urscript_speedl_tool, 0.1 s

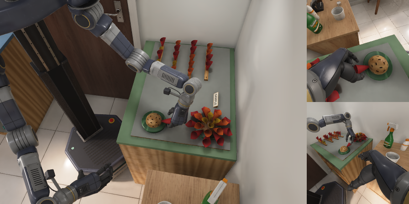R -274 892 289, -4 72 70, 98 -10 16, 96, tips 15 -12 123, 21 106 124, 4 106 125, -13 107 122, -28 104 102. L 34 984 565, -36 87 34, 9 -33 94, 26, tips 15 -18 125, 15 -75 125, 6 -44 74, -10 -40 66, -22 -40 58. Base. Camera 1066, -4 83 56, 100 5 0

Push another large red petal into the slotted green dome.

speedl(in_tool([0.000, 0.000, 0.000, 0.00, 0.00, 0.00]), a=5) # right
rq_move(0) # right
set_thumb([0.000, 0.000, 0.000]) # right
set_index([0.000, 0.000, 0.000]) # right
set_middle([0.000, 0.000, 0.000]) # right
set_ring([0.000, 0.000, 0.000]) # right
set_little([0.000, 0.000, 0.000]) # right
speedl(in_tool([-0.015, 0.110, -0.083, -0.03, -0.32, -0.21]), a=5) # left
rq_move(187) # left
set_thumb([0.000, 0.000, 0.000]) # left
set_index([0.000, 0.000, 0.000]) # left
set_middle([0.000, 0.000, 0.000]) # left
set_ring([0.000, 0.000, 0.000]) # left
set_little([0.000, 0.000, 0.000]) # left
set_base([0.000, 0.000, 0.00])
